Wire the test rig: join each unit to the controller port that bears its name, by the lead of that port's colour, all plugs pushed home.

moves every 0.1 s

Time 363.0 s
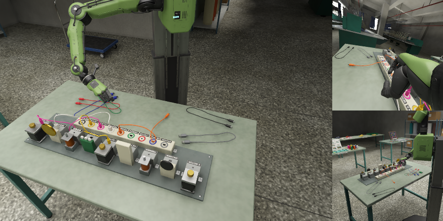C541 R426662463547588501553473419013t517527606i517567608m506544574r490541565e390575529

R484493508526508493500
R487494506522508494500
R490496504517506496500
R495497503510503498500
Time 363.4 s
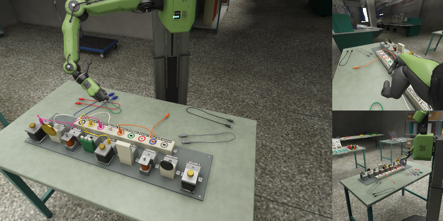C541 R421660466554581521543495410013t517527606i517567608m506544574r490541565e390568522

R499499501
hold
hold
B496500503
B484500512
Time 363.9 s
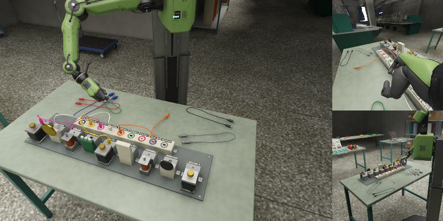C541 R421660466554581522543496410013t517527606i517567608m506544574r490541565e390568522

B469499525
B456499534
B448499538
R500499502 B446499539
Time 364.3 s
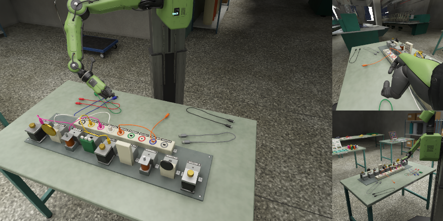C541 R427660473552581527550496413013t517527606i517567608m506544574r490541565e391568527

B452499538
B463499531
B477500519
B492500508
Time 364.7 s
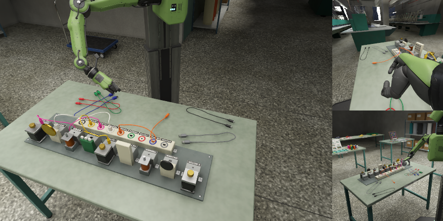C541 R432659485549581532559496419013t517527606i517567608m506544574r490541565e391568532

R500501498 B501500512
B502500527
B500500543
R502500500 B500500555
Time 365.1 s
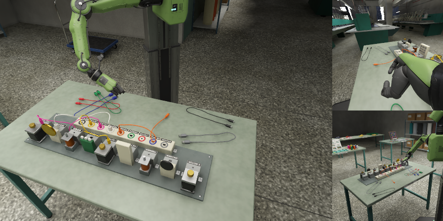C541 R440660479547581535564496423014t517527606i517567608m506544574r490541565e396568525

R502499501 B500500564
B500500570
B500500572
B500500572
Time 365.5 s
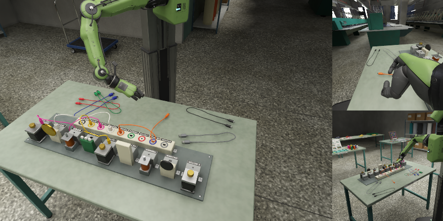C541 R466660469539581544579496438014t517527606i517567608m506544574r490541565e413568505

B500500568
B500500561
B500500550
B500500537
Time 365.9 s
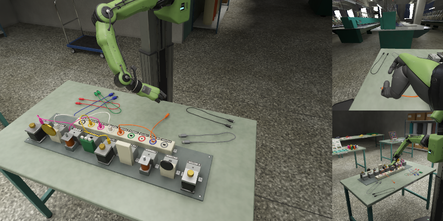C541 R490660465530581551589496454014t517527606i517567608m506544574r490541565e432568490

B500500523
R499500501
R498500501
hold
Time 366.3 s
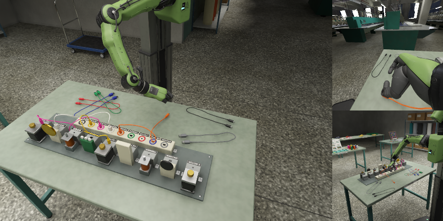C541 R496660465528581552591496458014t517527606i517567608m506544574r490541565e436568487

hold
hold
hold
R500502500
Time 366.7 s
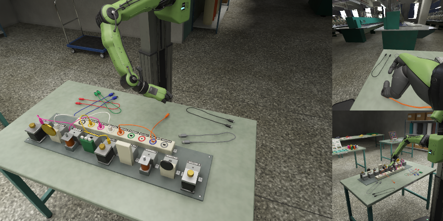C541 R495660465528581552591496458014t517527606i517567608m506544574r490541565e436568487

R500508500e500508500
R500516500e500516500
R500523500e500521500
R501527500e499523501
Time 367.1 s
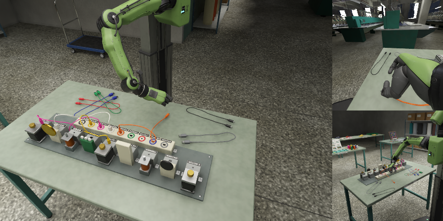C541 R495666465528581551590496457014t517527606i517567608m506544574r490541565e436574487

R501527500e499523501
R501525500e499522500
R501524499e500522500
R501523499e500522500
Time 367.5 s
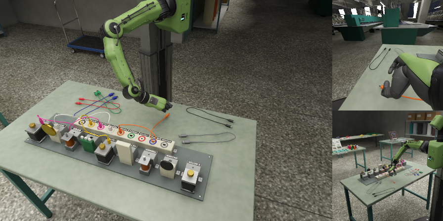C541 R495677465528582551590496457014t517527606i517567608m506544574r490541565e436584488

R500523499e500522500
R500520499e501521499
R501513499e501516499
hold
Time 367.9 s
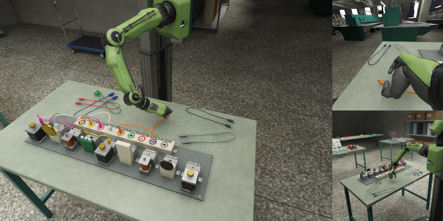C541 R495685465528581552590496458014t517527606i517567608m506544574r490541565e436593487

hold
hold
hold
hold
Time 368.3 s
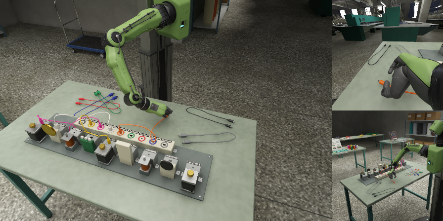C541 R495685465528581552590496458014t517527606i517567608m506544574r490541565e436593487

R502507502500504500500
R504513505499509500500
R505515507498511501500
R506514507497509501500
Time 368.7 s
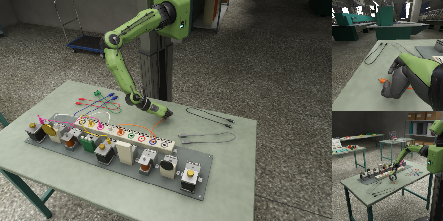C541 R497690467533582547585496447014t517527606i517567608m506544574r490541565e433597490

R506515506495506503500
R505515505492502506500
R503514504490500507500
R502511502490500506500
